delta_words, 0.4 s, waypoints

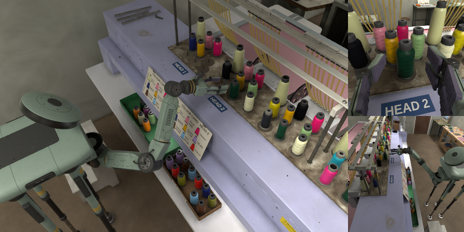R 159 981 1054, 91 26 34, 35 0 -94, 66. Base. Camera 1561, -5 75 66, 100 7 0

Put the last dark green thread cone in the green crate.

R right 35 down 16 away 12 B500500500
